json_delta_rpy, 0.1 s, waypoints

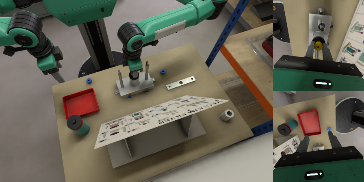R 452 -172 215, 1 -1 -100, -100 0 -1, 60. L 493 109 125, 0 1 -100, 100 -7 0, 25. Base. Camera 888 -3 745, -44 13 -89, 34 94 -3

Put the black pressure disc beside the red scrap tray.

{"right": {"position": {"x": 0.6, "y": 0.5, "z": 0.4}, "rotation": {"roll": -0.2, "pitch": 0.4, "yaw": -0.2}}, "left": {"position": {"x": 0.6, "y": -0.3, "z": -0.1}, "rotation": {"roll": -0.5, "pitch": -0.4, "yaw": 42.7}, "grip": 0.00}, "base": {"forward": 0.3, "left": 0.0, "turn_left": 0.0}}
